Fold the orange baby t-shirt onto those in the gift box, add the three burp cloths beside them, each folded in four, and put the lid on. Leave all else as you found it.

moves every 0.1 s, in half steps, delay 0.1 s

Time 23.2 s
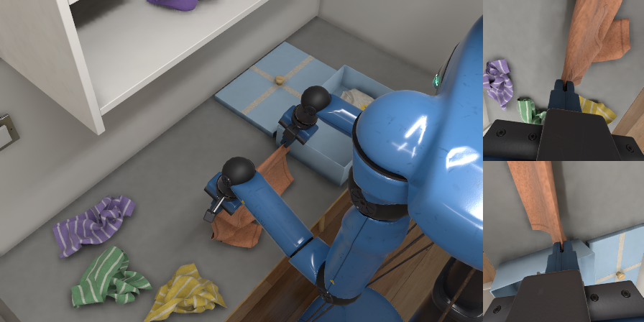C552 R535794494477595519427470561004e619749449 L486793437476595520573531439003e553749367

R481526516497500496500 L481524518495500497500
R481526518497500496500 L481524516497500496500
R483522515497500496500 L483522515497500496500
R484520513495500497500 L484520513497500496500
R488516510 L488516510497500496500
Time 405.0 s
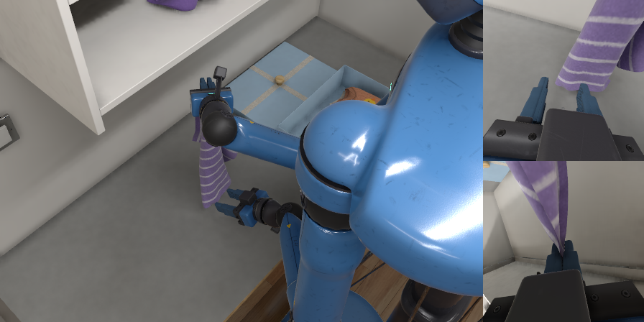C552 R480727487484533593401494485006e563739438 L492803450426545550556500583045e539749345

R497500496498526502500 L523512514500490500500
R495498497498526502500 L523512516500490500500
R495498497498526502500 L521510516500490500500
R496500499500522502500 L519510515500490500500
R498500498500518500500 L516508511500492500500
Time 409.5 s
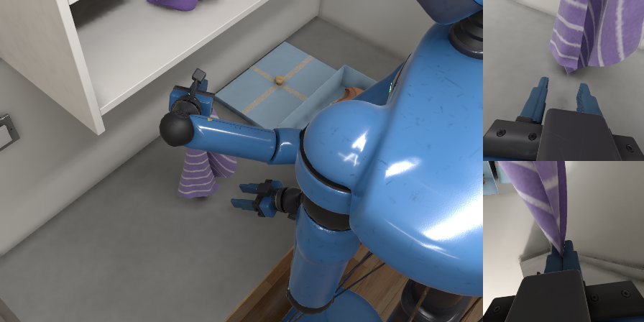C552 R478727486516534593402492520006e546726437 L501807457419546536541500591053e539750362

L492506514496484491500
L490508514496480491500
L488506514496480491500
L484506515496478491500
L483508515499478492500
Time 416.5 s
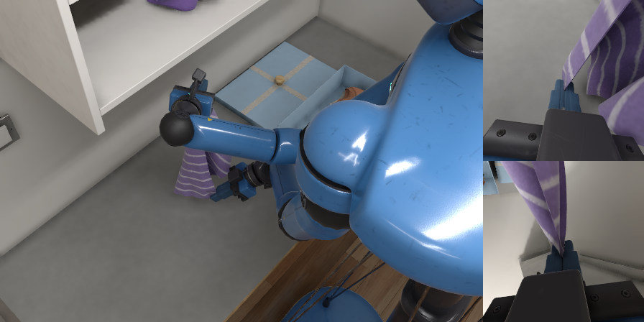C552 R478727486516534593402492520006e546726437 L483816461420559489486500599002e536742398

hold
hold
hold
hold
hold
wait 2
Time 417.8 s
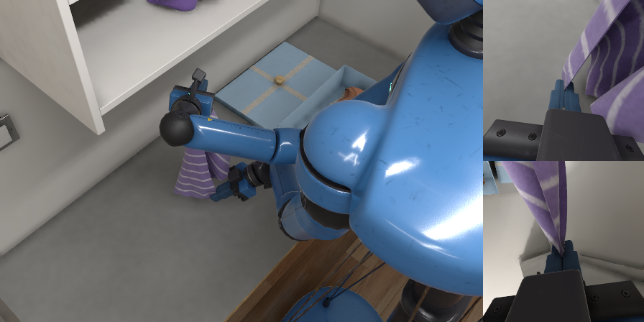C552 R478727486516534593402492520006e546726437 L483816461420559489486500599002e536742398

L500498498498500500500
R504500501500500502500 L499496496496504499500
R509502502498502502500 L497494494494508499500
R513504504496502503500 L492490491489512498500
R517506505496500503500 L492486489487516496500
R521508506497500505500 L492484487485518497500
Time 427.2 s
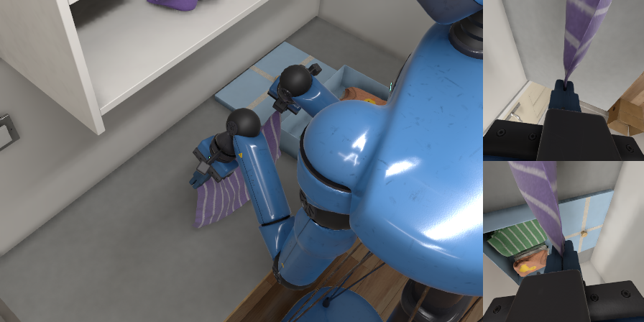C552 R532763503496587550420468550006e599750446 L475763435451587495564532430002e533749373

hold
hold
hold
hold
hold
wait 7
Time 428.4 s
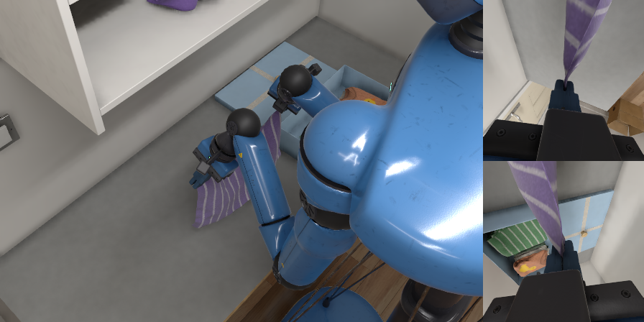C552 R532763503496587550420468550006e599750446 L475763435451587495564532430002e533749373

hold
hold
hold
hold
hold
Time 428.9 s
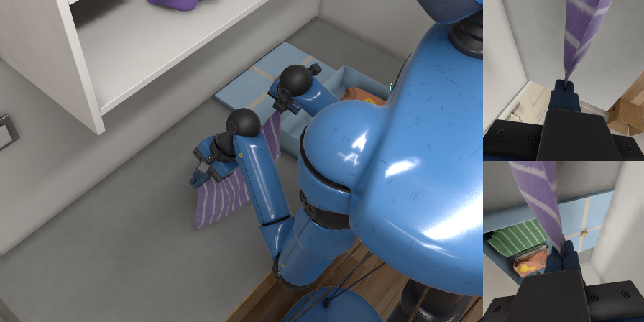C552 R532763503496587550420468550006e599750446 L475763435451587495564532430002e533749373

hold
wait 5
R497500505 L494500503
R492500512 L485502505
R485502517 L477504508
R481504520 L473504509
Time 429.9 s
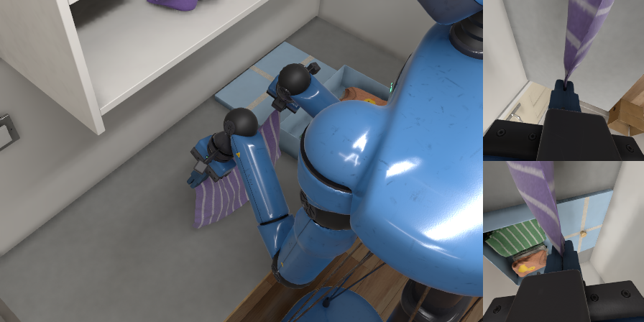C552 R530763505496587550420468550006e597750447 L472763436451587495564532430002e531749375

R480506522498500500500 L470506512
R478508524 L468508514
R476508525 L470510516
R478512522500500500500 L470512516
R476514523498502498500 L471516518498500498500
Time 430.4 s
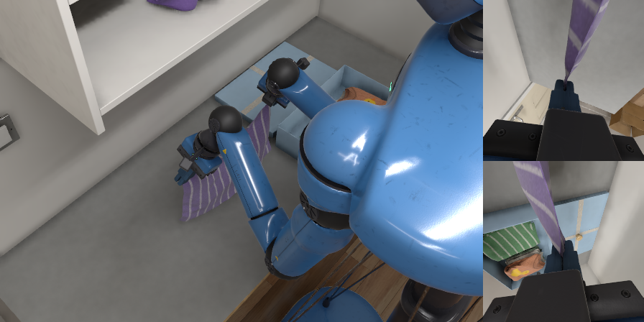C552 R524766512497587549420469551006e591748450 L464766440451587495564532430002e528747379

R476518523497502496500 L471518520495498497500
R481522518495502495500 L478520514495498495500
R490524510495502495500 L487522508497498494500
R504524497495504495500 L504526497495498495500
R517524485495504495500 L517526485495496493500
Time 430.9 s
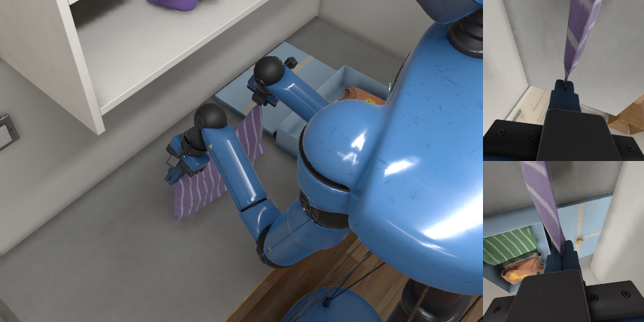C552 R520772515502589545420475554006e586747454 L459772443455589490567525430002e524746384

R525524479497502494500 L527524479
R526522477497502496500 L526522477497498496500
R524520477497502496500 L526520477
R525520479 L525518479497498496500
R525520479498500498500 L525520479
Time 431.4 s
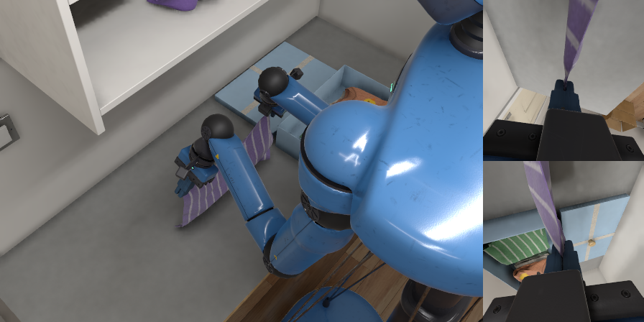C552 R526778510506590543420479556006e590748451 L466778437458590487569522431002e527747379

R525518479498500498500 L525518479498500498500
R527516479498502498500 L527518479498500498500
R527518479498502498500 L527516479497498496500
R524518477 L524518477
R525520479497502496500 L524520477497500496500
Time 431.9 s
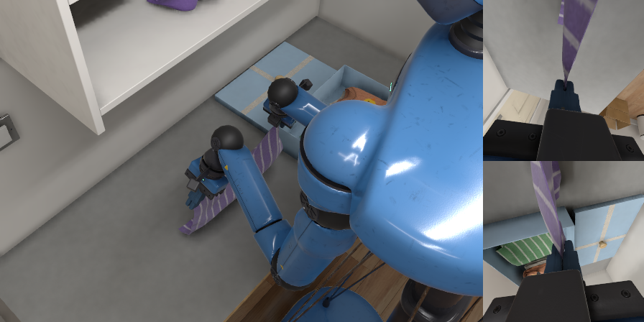C552 R534784503507591541420481557006e600750446 L473784431461591484570518431002e532749371

R525520479 L525520479497498496500
R525520479497502496500 L525520479497498496500
R525520479497502496500 L525520479497498496500
R525520479497502496500 L525520479497498496500
R525520479497500496500 L525520479497498496500
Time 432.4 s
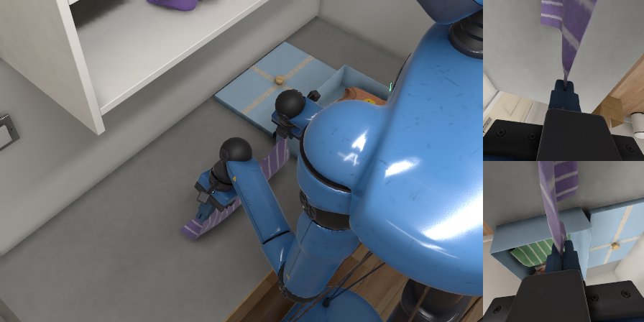C552 R541789498511592538421485559006e606750443 L480789425464591482572515432002e536750365

R525518479497500496500 L525520479497498496500
R525518479497502496500 L525520479497498496500
R525520479497502496500 L525520479497500496500
R525522479495502497500 L525520479497500496500
R524520477 L525518479497498496500
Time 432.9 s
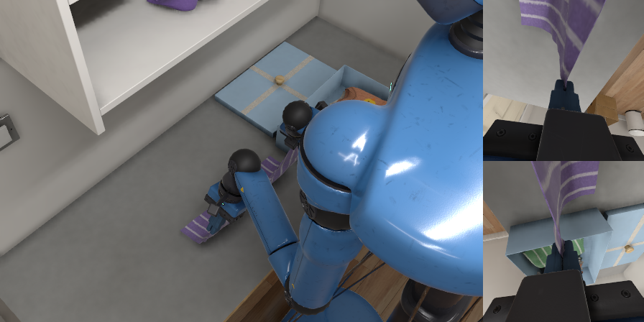C552 R547794493514592536421489560006e611750441 L486795420467592479573511432002e538750361

R524520477497502496500 L525520479497498496500
R525520479497502496500 L525520479497498496500
R527520479497502496500 L526520477497498496500
R527518479497502496500 L527518479497498496500
R525518479497502496500 L525518479497498496500
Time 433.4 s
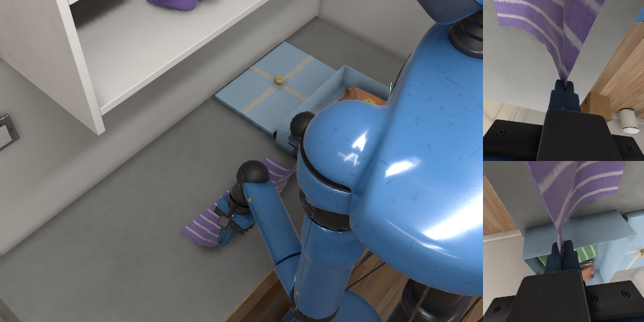C552 R555801486518592533422493562006e619750438 L494800414470592476575507434002e541750354

R525518479495502497500 L524518477497498496500
R525516479495502497500 L526518477497498496500
R526516477497502496500 L527518479495498495500
R526516477497502496500 L527516479
R526516477497502496500 L526514477497498496500
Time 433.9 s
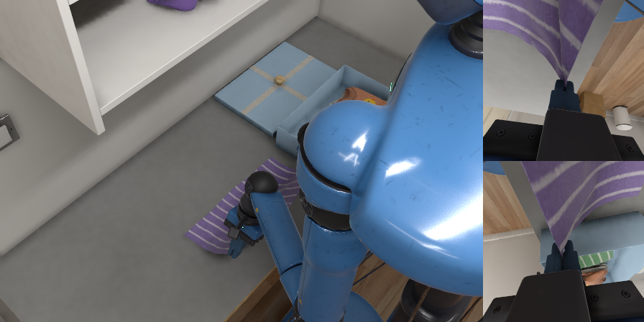C552 R562805480522593530423497564006e625749436 L501805408473592473576502435002e543750348

R525514479497500496500 L525512479497498496500
R523510482498500498500 L521510482
R517508485498502498500 L517508485
R512504490 L514506487500498498500
R507502495
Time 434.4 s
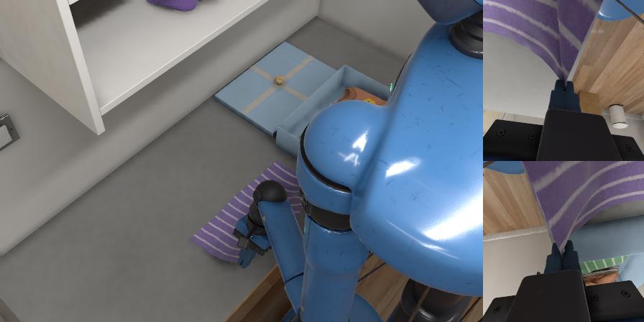C552 R567808476524593528424500565006e629747436 L506808403476593471577500436002e543749344

hold
R500500500
hold
hold
hold
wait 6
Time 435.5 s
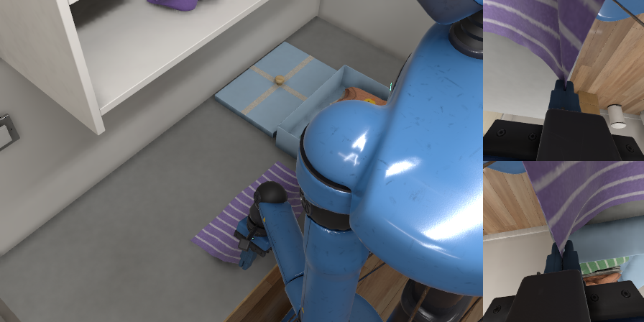C552 R567808475524593528424500565006e630747436 L506808403476593471577500436002e544749343

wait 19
R496500503 L497500505
R493500507 L494500509
R488500514 L488500514
R487500517500498500500 L483500517500502500500
R483500519 L481500520
R481500520 L482502522
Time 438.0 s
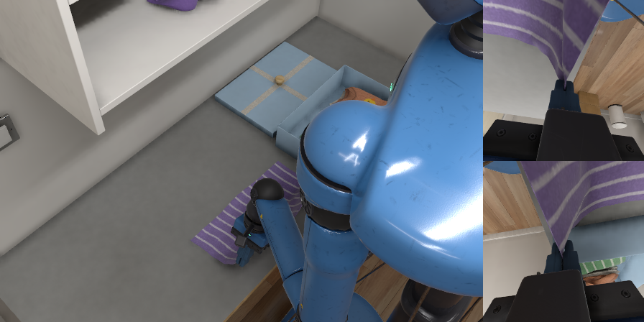C552 R565808478524593528423500564006e627748436 L504808406476593471576500436002e543749347

R481502520 L480502522
R479502520500502498500 L479502520500500498500
R481504518 L479504520497498496500
R479506518497502496500 L479506520
R479506520 L479506520497498496500
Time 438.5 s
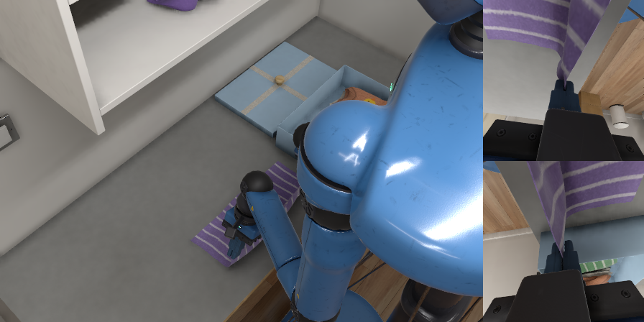C552 R559809484525593528424502565006e617750438 L498809412477593470577498436002e540750356

R481506520497502496500 L479506520497498496500
R481508518497502496500 L481508520495498497500
R481508516495502497500 L481508518497498496500
R481510516495502497500 L481508518497498496500
R481510518497502496500 L481510518497498496500
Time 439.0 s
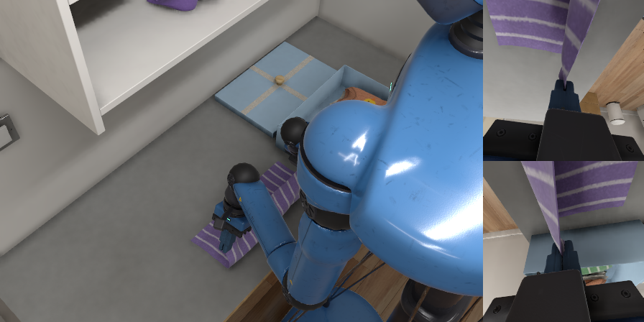C552 R554812489529593524425507566006e608750442 L492812417481592467578493438002e536750365

R481512518 L481512518497498496500
R481512516498500498500 L481512518
R483514515497500496500 L483514517498500498500
R483516515497502496500 L483514517497498496500
R483516515 L481516518
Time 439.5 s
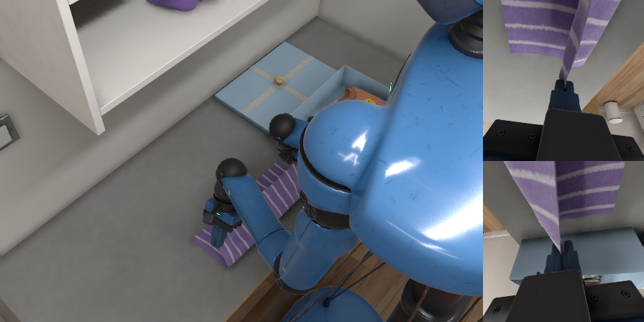C552 R549816494533592521426511567006e600750446 L487816422484592464578490439002e531749374

R483516515498502498500 L483516515497498496500
R482516513497502496500 L484516515
R484516513 L483516515498500498500
R486518513498500498500 L484518513497498496500
R486520513498502498500 L484520515
